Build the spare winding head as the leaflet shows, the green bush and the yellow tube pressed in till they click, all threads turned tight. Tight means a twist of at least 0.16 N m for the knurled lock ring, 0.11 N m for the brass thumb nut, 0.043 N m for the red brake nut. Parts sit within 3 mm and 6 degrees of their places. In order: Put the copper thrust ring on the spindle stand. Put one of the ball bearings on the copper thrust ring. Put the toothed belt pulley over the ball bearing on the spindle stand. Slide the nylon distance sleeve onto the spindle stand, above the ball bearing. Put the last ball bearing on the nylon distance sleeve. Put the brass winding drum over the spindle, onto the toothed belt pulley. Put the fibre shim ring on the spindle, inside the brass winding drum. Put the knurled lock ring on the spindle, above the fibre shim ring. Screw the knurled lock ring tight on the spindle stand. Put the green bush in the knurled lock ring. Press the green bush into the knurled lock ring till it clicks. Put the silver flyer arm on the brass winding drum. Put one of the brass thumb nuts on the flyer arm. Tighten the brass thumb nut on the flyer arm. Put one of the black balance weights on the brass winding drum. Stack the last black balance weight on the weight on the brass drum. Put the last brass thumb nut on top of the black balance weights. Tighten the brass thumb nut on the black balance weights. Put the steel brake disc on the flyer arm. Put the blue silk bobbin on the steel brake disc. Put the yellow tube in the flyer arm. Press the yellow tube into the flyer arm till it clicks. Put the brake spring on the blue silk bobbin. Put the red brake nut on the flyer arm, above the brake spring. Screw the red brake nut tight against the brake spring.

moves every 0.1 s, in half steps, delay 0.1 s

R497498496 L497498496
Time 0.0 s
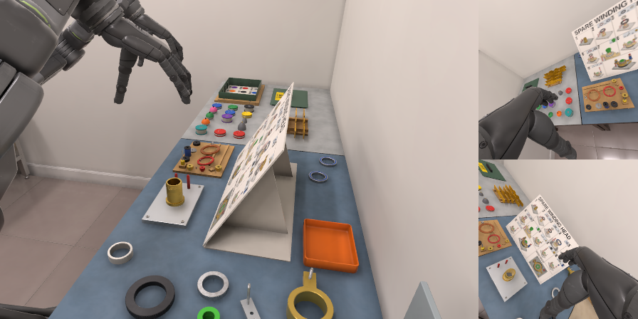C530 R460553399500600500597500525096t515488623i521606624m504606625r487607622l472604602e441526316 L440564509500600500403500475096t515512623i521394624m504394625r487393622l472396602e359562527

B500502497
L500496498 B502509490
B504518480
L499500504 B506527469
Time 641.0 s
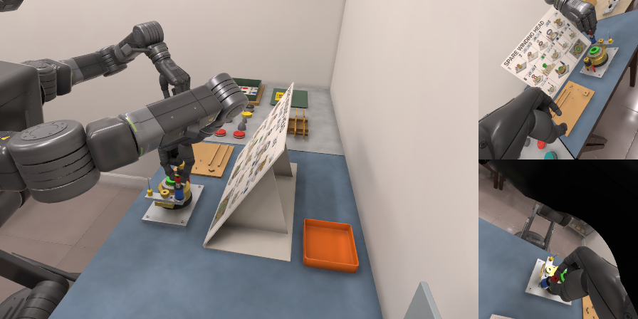C530 R467602407500600500409500541002t515534624i516559626m507543572r490540563l479540557e434561351 L451594496500600501419500558007t515469624i515437625m507457574r490460566l479461559e382577561

R500498498500578500500m500500497r500500497l500500498e475496431
R500498498502580500500t502511497m500500497r500500497l501501498
R498496498502580500500
R497496496502580500500i502488497m500500497r500501497l500501498e464486436
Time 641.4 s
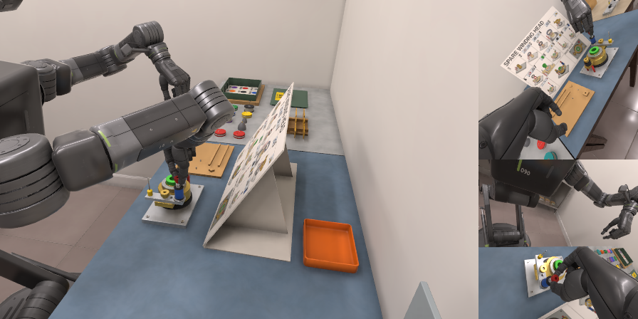C530 R467602407500600499444500583003t515534624i516559626m507544568r490540560l479540554e429560337 L451594496500600501419500558007t515469624i515437625m507457574r490460566l479461559e382577561

R498498498500578500500
R498498498500578498500m500500497l500500498e460470450
R498498498502578498500m500501498r499501499l500501498
R497498496502580500500
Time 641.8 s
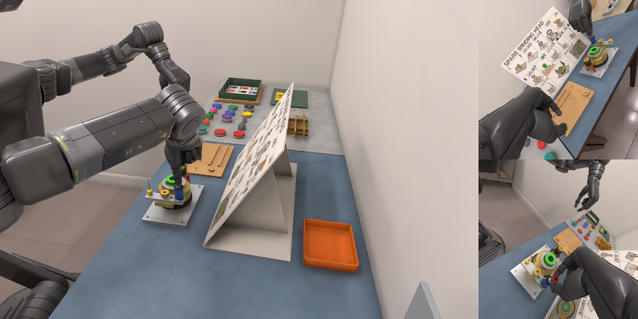C530 R468602407500600499496501600003t515533624i516558626m507544565r491541557l479541552e421556325 L451594496500600501419500558007t515469624i515437625m507457574r490460566l479461559e382577561

R498498498502578500500e466446484
R498498498500578500500i502489496m500501499r500502499
R498496498500578500500
R498498498500580500500
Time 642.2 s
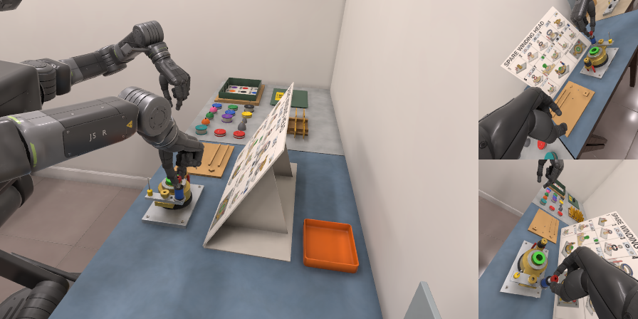C530 R468602407500600500549500587003t515533624i516558626m507545563r490542556l478542551e414546321 L451593496500600501419500558007t515469624i515437625m507457574r490460566l479461559e382576561

R498498498500578500500e487432537
R498498498500578500500
R498498500500580500500
R498496500498580500500e508450566
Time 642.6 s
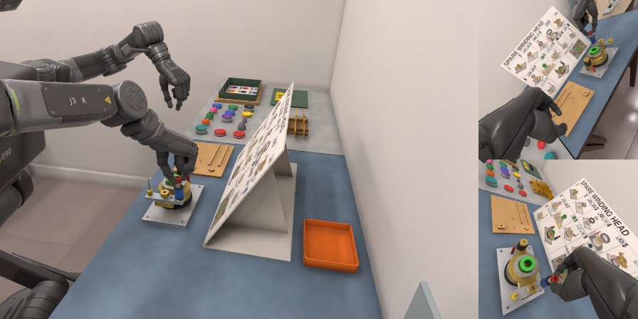C530 R468602407500600501588500548004t514534624i516559626m507546563r490543556l478542551e411533327 L451594496500600501419500558007t515469624i515437625m507457574r490460566l479461559e382577561

R498496500498580500500
R498498500498580498500t504511496i501489496
R498498500498580498500e515468581
R498496500498578500500
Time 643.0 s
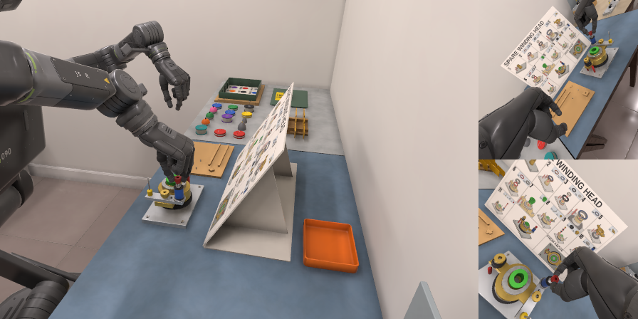C530 R467602407500600500600500494004t514533624i516558626m507546563r490543556l478542551e413524340 L451594496500600501419500558007t515469624i515437625m507457574r490460566l479461559e382577561

R498496500500580500500e513482583
R498496500500580500500e523502571
R498496500498580500500e538530552
R496498499498578502500e541540545
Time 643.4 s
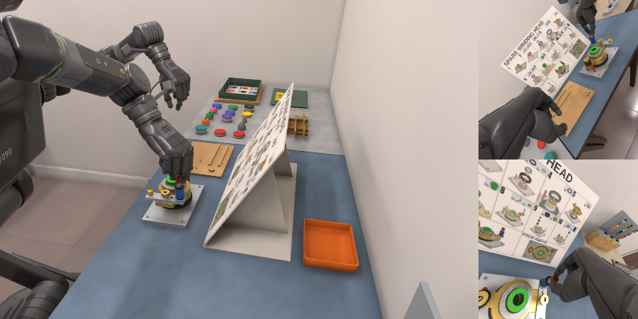C530 R468602407501600500581500442004t516533624i516559626m507546563r490543556l478542551e416521355 L451594496500600501419500558007t515469624i515437625m507457574r490460566l479461559e382577561

R496498499500578502500
R496496499500580502500
R496496499500576500500t500511497
R496496499498566500500
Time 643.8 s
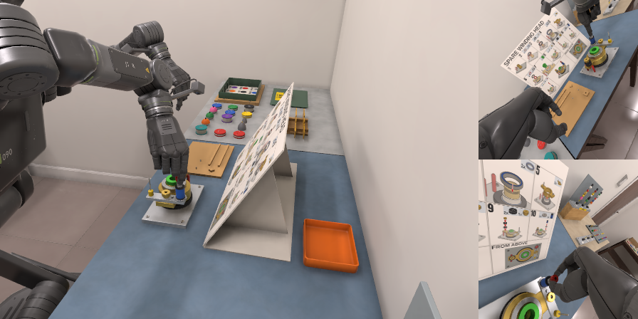C530 R467602407500600500538500407004t517533624i516558626m507546563r490543556l478542550e423528364 L451594496500600501419500558007t515469624i515437625m507457574r490460566l479461559e382577561

R498498498500552500500t500509498i501492498
R498498498500530500500t500503499i500497499
Rt501500500i500501500
R498498498500502500500t501499500
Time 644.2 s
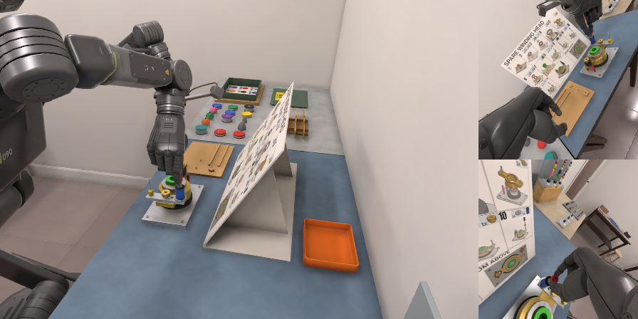C530 R467602407500600500501500400004t516533624i516559626m507546563r490543556l478542551e426531370 L451594496500600501419500558007t515469624i515437625m507457574r490460566l479461559e382577561

Rt501498500i500502500
Rt500498500i499502500
Rt500497500i499503500
Rt500499500i500504500m500500502r500499502l500499501
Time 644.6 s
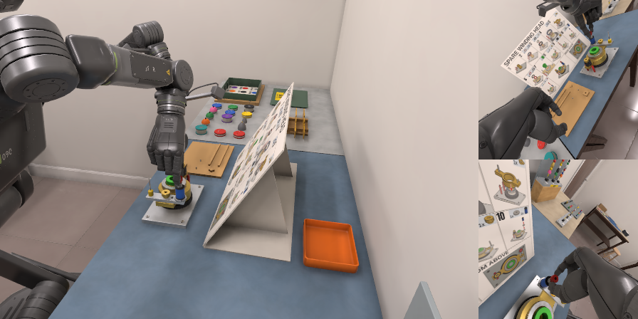C530 R467602407500600500500500400008t517530624i515561626m507546563r490543556l478542551e426531370 L451594496500600501419500558007t515469624i515437625m507457574r490460566l479461559e382577561

Rt499500500i500502500m500498506r500496504l500498505
Rm500499504r500499505l500499504
R497496496500488500500t499500500m499499506r500499503l501498504
R497496496500464500500t499500500m499501504r500501504l501499504e492486487
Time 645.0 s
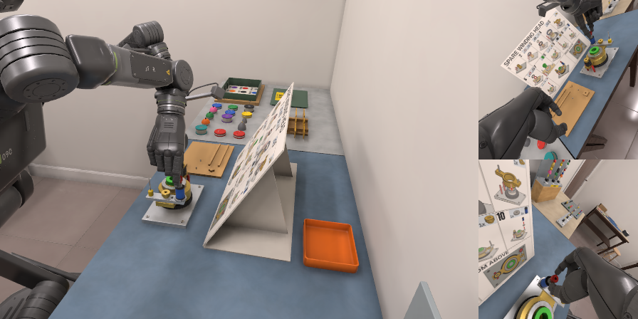C530 R467602407500600500501500400010t516529625i515564626m507544567r490541560l478540555e426531370 L451594496500600501419500558007t515469624i515437625m507457574r490460566l479461559e382577561

R500498498500438500500i500500499l501499504
R500498498500416500500m500500502r500500503
R498498498502402500500m500500502e480482435
R497498496502398500500r500500502l500500501
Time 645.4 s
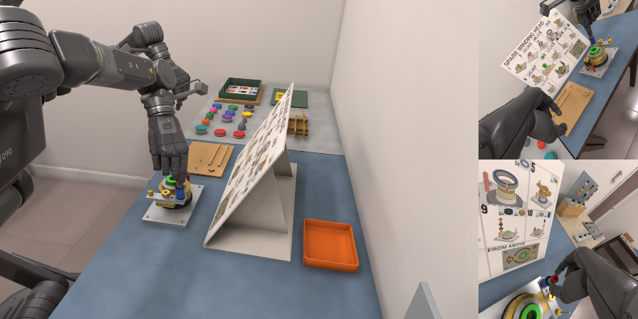C530 R467602407500600500547500412010t515529625i515564625m506544572r490541564l479539559e423528364 L451594496500600501419500558007t515469624i515437625m507457574r490460566l479461559e382577561

R497498496500398500500m500500502r500499501
R500498498500398500500r500499501e479510408
R500498498500398500500m500499501
R498498498500398500500e474528405
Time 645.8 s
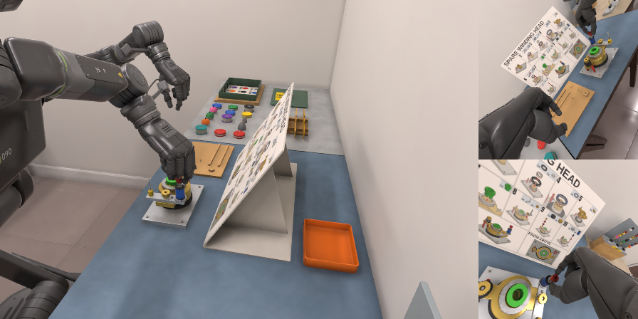C530 R468602407500600500594500466010t515529625i515564625m506544574r490540566l479539560e419527347 L451594496500600501419500558007t515469624i515437625m507457574r490460566l479461559e382577561

R498498498500406500500t500501500i500501500
R500498498502422500500t500506499i500496499m500500499r500500499l500500499
R500498498502446500500t500502500i500499500m500500501r500500501l500501500
Rt500502499m500500501r500500501
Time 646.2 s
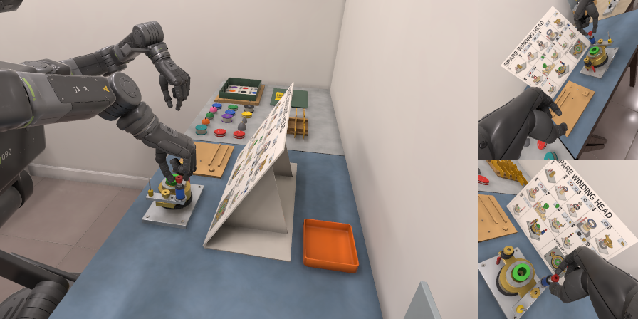C530 R468602407500600500596500527006t515532624i516563625m506544574r490540565l479539559e414534330 L451594496500600501419500558007t515469624i515437625m507457574r490460566l479461559e382577561

R498498498500494500500t500505498i500496499m500500499r500500499l500500499
Rt501510497i501491497m500500497r500500497l501500497
Rm500500497
Ri501493498m500500497r500500497l501501497
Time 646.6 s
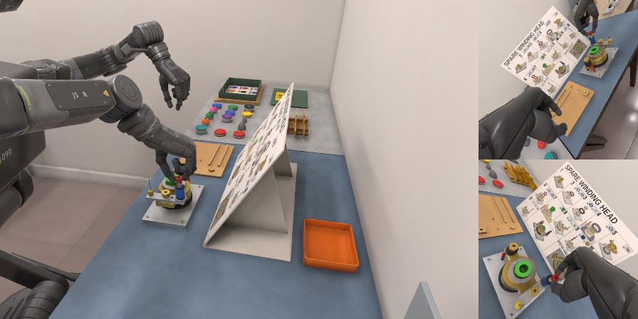C530 R468602407500600500595500533002t515535623i516561624m506544572r490540564l479539557e414536327 L451594496500600501419500558007t515469624i515437625m507457574r490460566l479461559e382577561

Rm500500497r500500497
R498498500m500500497r500500497l500500498
R498498500500502500500m500500497r500500497l500500498
R500498500500504500500i501493498m500500497r500500497l500500498
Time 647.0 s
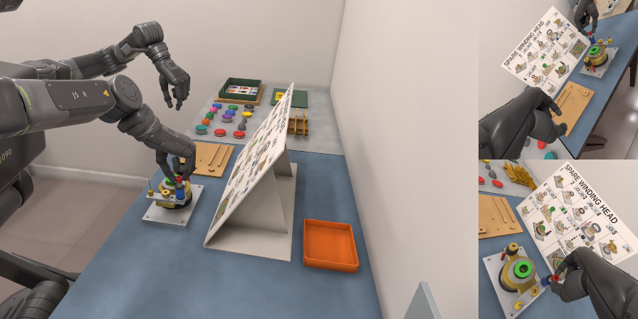C530 R468602407500600500595500532002t515535623i516561624m506544569r490540561l479540555e414536327 L451594496500600501419500558007t515469624i515437625m507457574r490460566l479461559e382577561

R500496498500518500500e501484516
R498498498500536500500m500500497r500501498l500501498
R498498498500554500500
R498498498500568500500
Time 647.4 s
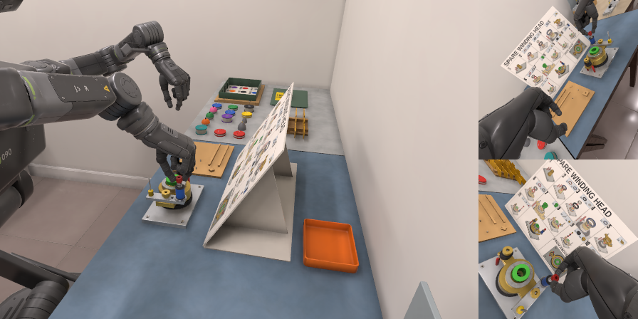C530 R468602407499600500599501515002t515535623i516561624m507544565r491540558l479541552e414534330 L451594496500600501419500558007t515469624i515437625m507457574r490460566l479461559e382577561

R498498498500574498500m500501498r499501499l500501499e517470568
R498498498500574498500
R498498498500574500500
R498498498500574500500r500502499e517486572
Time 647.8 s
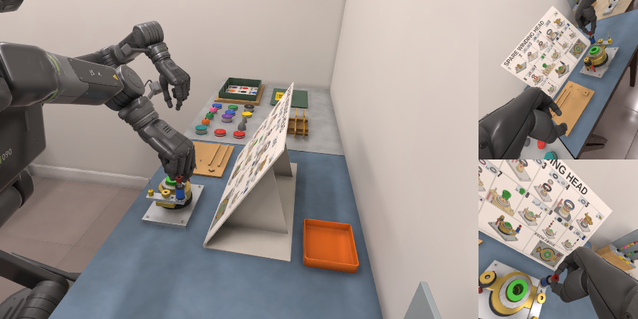C530 R467602407500600500593500464003t515535623i516561624m507545563r490541557l478542551e418528343 L451594496500600501419500558007t515469624i515437625m507457574r490460566l479461559e382577561

R497498496500572500500
R497498496500572500500
R497498496500562500500e512502555
R500498498500548500500
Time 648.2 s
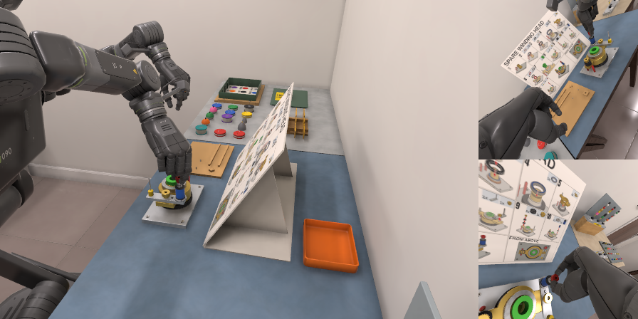C530 R467602407500600500564500423003t515535623i516561624m507545563r490543556l478542551e421527356 L451594496500600501419500558007t515469624i515437625m507457574r490460566l479461559e382577561

R499498496500526500500
R497498496
hold
hold
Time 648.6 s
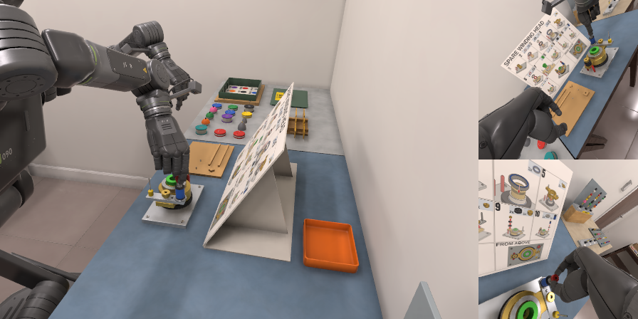C530 R467602407500600500550500413003t515535623i516560624m507545563r490543556l478542551e423527362 L451594496500600501419500558007t515469624i515437625m507457574r490460566l479461559e382577561

hold
R498498498500500500500t501505498i501495498m500500501r500500501l500500501
Rt500496500i500504500m500500502r500499502
Rt498495500i501505500m500500503r500499502l500499502
Rt494497500i505503500m500500503r500499502l501499502
Rt490502500i509499500r500500502
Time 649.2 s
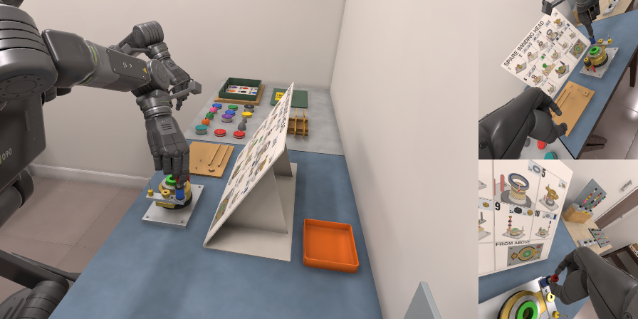C530 R467602407500600500550500413009t514531623i517564624m507545565r490542558l478541553e423527362 L451594496500600501419500558007t515469624i515437625m507457574r490460566l479461559e382577561

R500498498t489505500i510495500m500500502r500500502l501500502
Rt493507500i507494500
Rt500508500i501493499r500500501
Rt507510499i496490498m500500501r500500501
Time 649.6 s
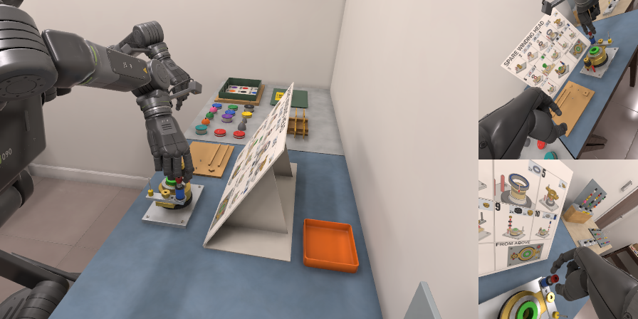C530 R467602407500600500550500413001t502536623i528559624m507545568r490542560l479541555e423527362 L451594496500600501419500558007t515469624i515437625m507457574r490460566l479461559e382577561

Rt510511498i495489497
Rt510506499i496493498l500500501
Rm500500501
Rt509506498i496493497
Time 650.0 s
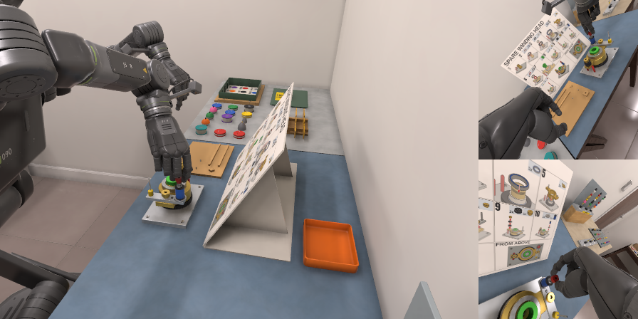C530 R467602407500600500550500413000t506539624i525556624m507545568r490542561l479541555e423527362 L451594496500600501419500558007t515469624i515437625m507457574r490460566l479461559e382577561

R498498498t510507497i496493496
Rt510508497i496492496r500500501
Rt510510496i496492496
Rt510511496i497491496
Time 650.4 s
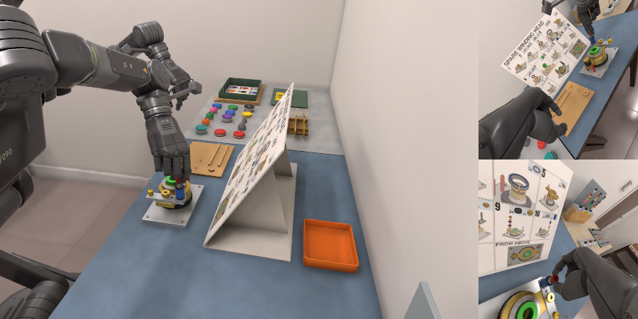C530 R467602407500600500550500413000t509536624i521558624m507545569r490542562l478541556e423527362 L451594496500600501419500558007t515469624i515437625m507457574r490460566l479461559e382577561

Ri498490496
hold
Rt505499500i498502500
Rt505496500i498505500
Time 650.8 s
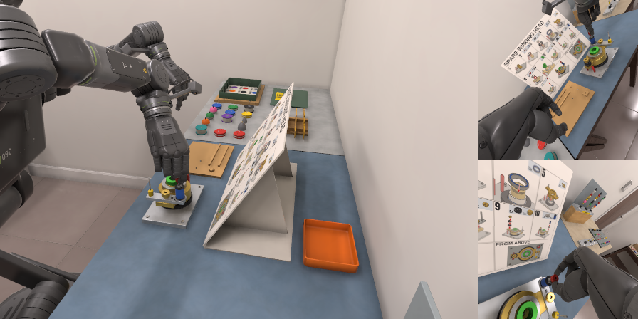C530 R467602407500600500550500414002t511535624i517559624m507545569r490542562l478541556e423527362 L451594496500600501419500558007t515469624i515437625m507457574r490460566l479461559e382577561

Rt504495500i498505500
Rt498497500i503503500
Rt492500500i508500500
Rt488504500i511496500
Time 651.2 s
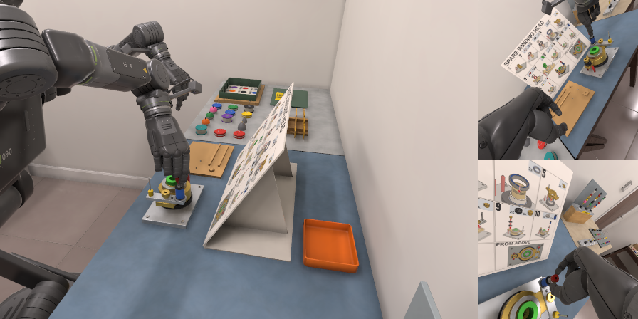C530 R467602407500600500550500414009t514530624i517564624m507545569r490542562l478541556e423527362 L451594496500600501419500558007t515469624i515437625m507457574r490460566l479461559e382577561

Rt489506500i509494500
Rt496508499i504493499
Rt504510499i498491498
Rt509511498i494489497
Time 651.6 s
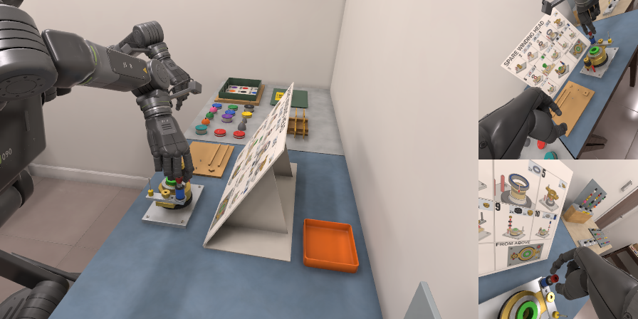C530 R467602407500600500550500413000t503538623i528557624m507545569r490542562l478541556e423527362 L451594496500600501419500558007t515469624i515437625m507457574r490460566l479461559e382577561

Rt510506499i495492498
Ri496493498
Rt509506499i497493497
Rt510507498
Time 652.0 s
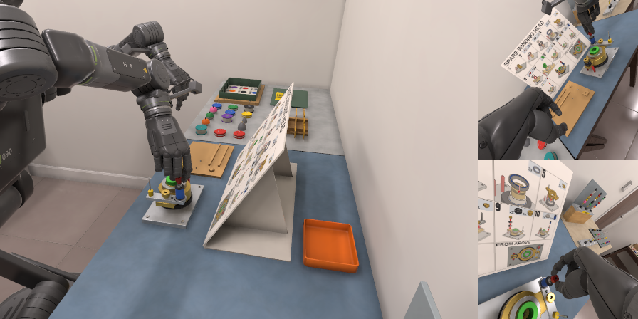C530 R468602407500600500550500413000t506539623i524556624m507545569r490542562l478541556e423527362 L451594496500600501419500558007t515469624i515437625m507457574r490460566l479461559e382577561

Ri496493496
Rt511507497
Rt511508497i496492496
Rt512509497
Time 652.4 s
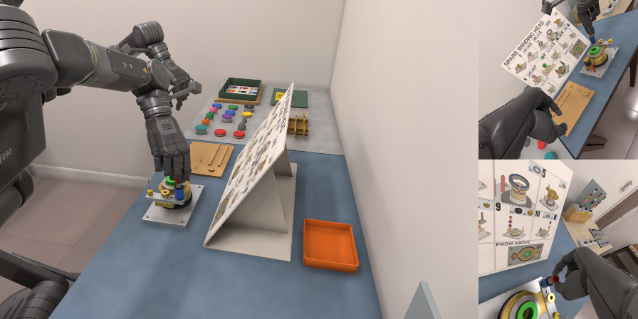C530 R467602407500600500550500414000t507537623i521557624m507545569r490542562l478541556e423527362 L451594496500600501419500558007t515469624i515437625m507457574r490460566l479461559e382577561

Ri498491497
Rt507498500i497502500
Rt507496500i498505500
Rt506495500i499506500
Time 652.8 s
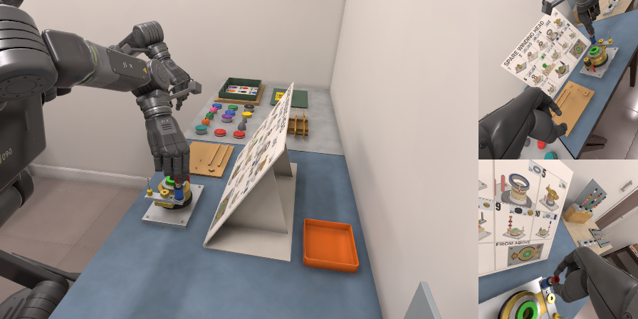C530 R467602407500600500550500414004t509534623i517560624m507545569r490542562l478541556e423527362 L451594496500600501419500558007t515469624i515437625m507457574r490460566l479461559e382577561

Rt502497500i502504500
Rt495500500i506501500
Rt490503500i509497500
Rt489506500i509495500
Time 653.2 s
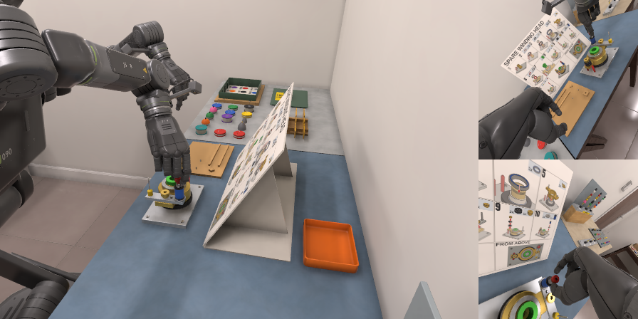C530 R467602407500600500550500413009t510531623i521564624m507545569r490542562l478541556e423527362 L451594496500600501419500558007t515469624i515437625m507457574r490460566l479461559e382577561

Rt494507500i505494500
Rt502509499i500492499
Rt508511499i496490498
Rt510511498i495489497
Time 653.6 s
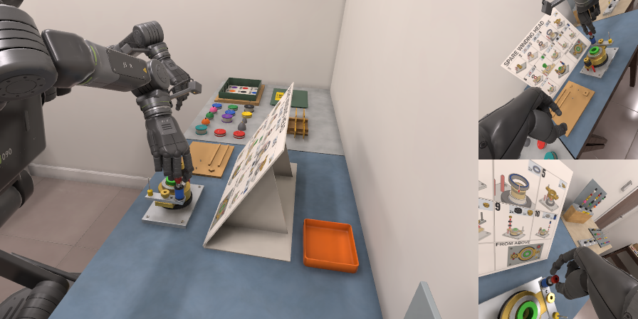C530 R467602407500600500550500413000t504539623i527555624m507545569r490542562l478541556e423527362 L451594496500600501419500558007t515469624i515437625m507457574r490460566l479461559e382577561

Rt510507499i496493498
hold
Ri497493497
Rt509508498i497493497
Ri497493497
Rt510508497i497493496
Ri497493496
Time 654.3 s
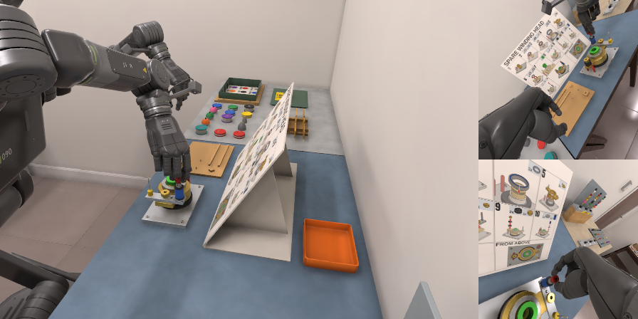C530 R467602407500600500550500413000t506538624i523556624m507545569r490542562l478541556e423527362 L451594496500600501419500558007t515469624i515437625m507457574r490460566l479461559e382577561

hold
Ri498493497
Rt502498500i500503500
Rt501495500i502506500
Rt500496500
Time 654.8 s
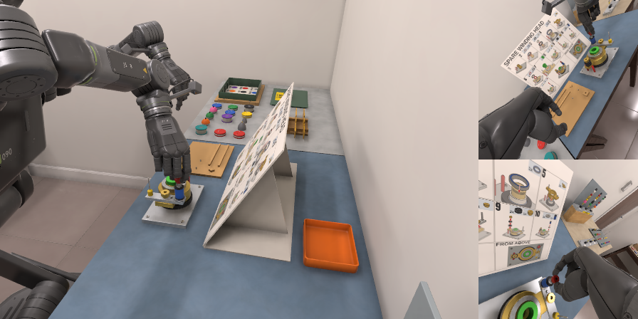C530 R467602407500600500550500414001t507535623i521559624m507545569r490542562l478541556e423527362 L451594496500600501419500558007t515469624i515437625m507457574r490460566l479461559e382577561

Rt498499500i503502500
Rt496502500i504499500
Rt495503500i505497500
Rt496504500i503496500
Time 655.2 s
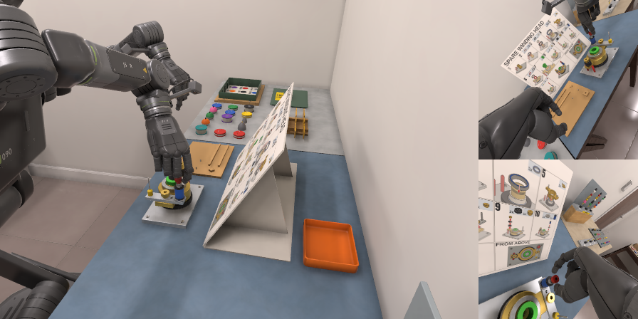C530 R467602407500600500550500413004t505534623i526561624m507545569r490542562l478541556e423527362 L451594496500600501419500558007t515469624i515437625m507457574r490460566l479461559e382577561

Rt501506500i500495500
Rt506509499i496491498
Rt509511498i494489497
Rt511507499i496493498
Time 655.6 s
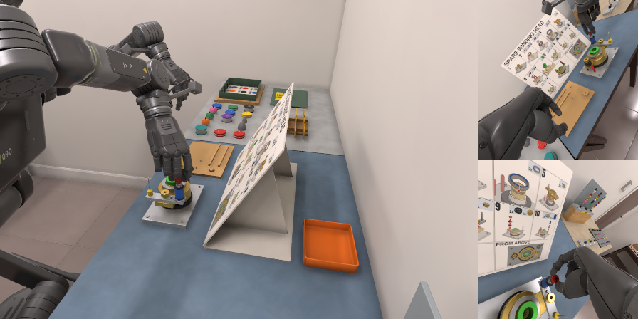C530 R467602407500600500550500413000t504539623i526555623m507545569r490542562l478541556e423527362 L451594496500600501419500558007t515469624i515437625m507457574r490460566l479461559e382577561

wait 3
Ri497493497
hold
hold
Ri498494497
Rt509508498
Rt507510497i499492497
Rt503504499i501497499
Rt498498500i503503500
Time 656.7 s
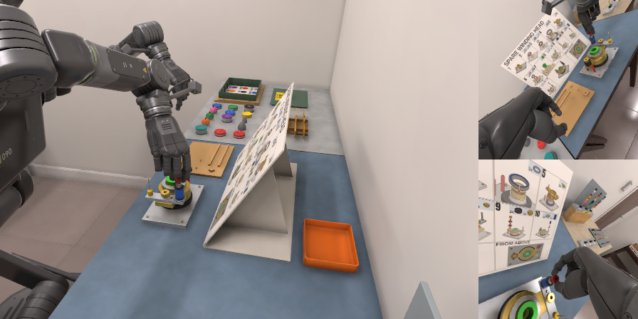C530 R467602407500600500550500414000t506538623i524556624m507545569r490542562l478541556e423527362 L451594496500600501419500558007t515469624i515437625m507457574r490460566l479461559e382577561

Rt498496500i503505500
Rt501495500i500506500
Rt505495500i495505500
Rt508495500i491504500
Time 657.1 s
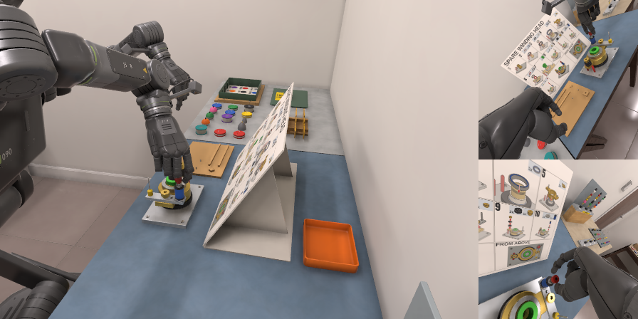C530 R467602407500600500550500413004t505534623i526562624m507545569r490542562l478541556e423527362 L451594496500600501419500558007t515469624i515437625m507457574r490460566l479461559e382577561

Rt509497500i492503500
Rt499500500i500500501m500500501
Rt502499501i498500502m500499504r500500502l500499502
Rt502499501i497500501m500499505l500498503
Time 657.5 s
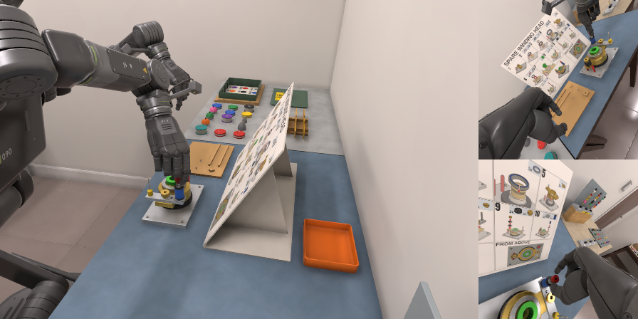C530 R467602407500600500550500413009t511531624i519565625m507545570r490542562l478541556e423527362 L451594496500600501419500558007t515469624i515437625m507457574r490460566l479461559e382577561

Rt503501500i496502500r500498504l500498503
Rt502505500i499497500
Rt501505500i500496500
Rt500504500i500495500
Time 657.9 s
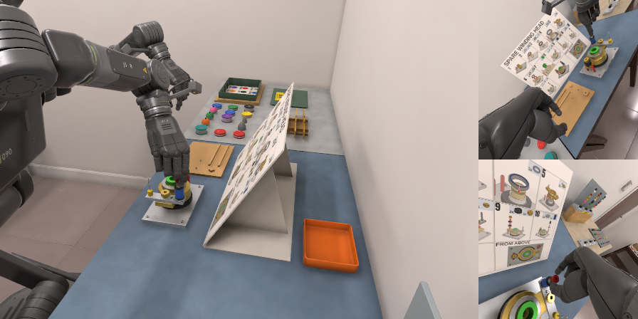C530 R467602407500600500550500413007t515532624i515564625m507544574r490540566l478539559e423527362 L451594496500600501419500558007t515469624i515437625m507457574r490460566l479461559e382577561

Rt500499500i500495500
Ri500495500
Rt501504499i501498499
Rt501510498i501495498m500500498r500501498l501501499
Rt501514496i501491496m500500497r500500497l501501497
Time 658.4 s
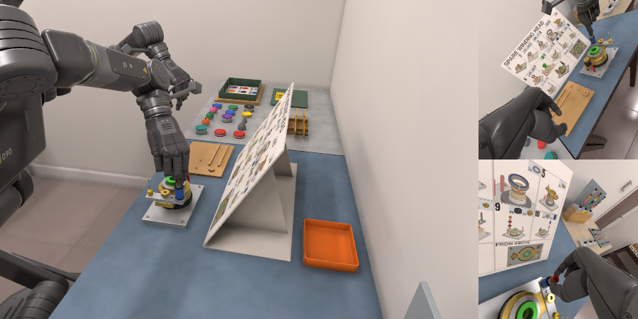C530 R467602407500600500550500413004t515532625i516560625m507544574r490540566l478539559e423527362 L451594496500600501419500558007t515469624i515437625m507457574r490460566l479461559e382577561

Rt501512496i501491497m500500497r500500497
Ri502490497m500500497r500500497l501500497
Rt501511497m500500497r500500497
Rm500500497r500500497l500500498
hold
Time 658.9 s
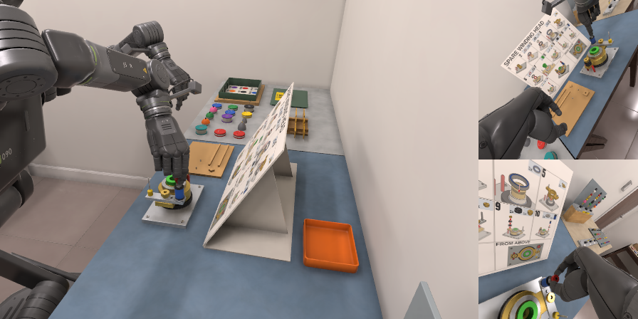C530 R467602407500600500550500413003t515534624i516560625m507544570r490540562l479540555e423527362 L451594496500600501419500558007t515469624i515437625m507457574r490460566l479461559e382577561

Rm500500497r500500497l500500498
hold
Rm500500497r500501497l500501498
hold
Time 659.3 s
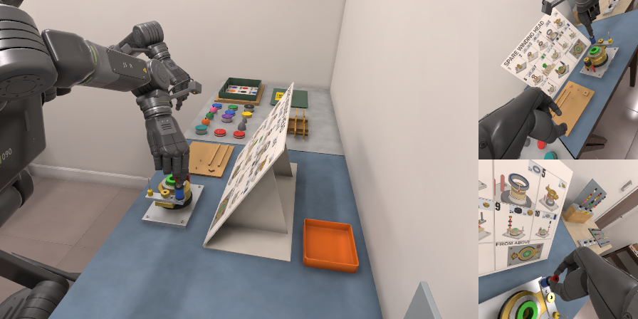C530 R467602407500600500550500413003t515534624i516560625m507544566r491540558l479540553e423527362 L451594496500600501419500558007t515469624i515437625m507457574r490460566l479461559e382577561

Rm500500497r499501499l500501499
hold
Rm500501498r499501499l500501499
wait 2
Rt501506498i501494498m500499501r500499501l500499501
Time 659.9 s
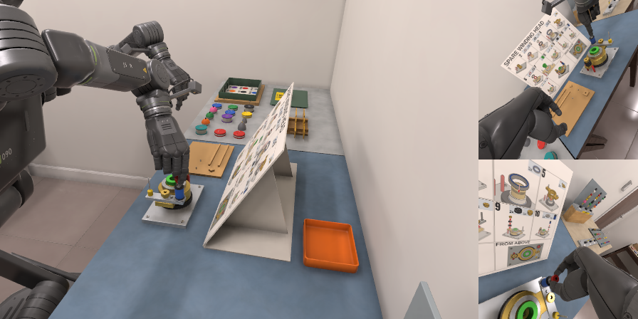C530 R467602407500600500550500413003t515534624i516560625m507545562r490542556l478542551e423527362 L451594496500600501419500558007t515469624i515437625m507457574r490460566l479461559e382577561

Rt500496500i500504500m500499502r500499502l500499502
Rt499495500i501505500m500499503r500499503l501499502
Rt495497500i505503500m500500503r500500503l501500502
Rt491502500i509499500m500500503l501500502
Rt488505500i510495500r500500502
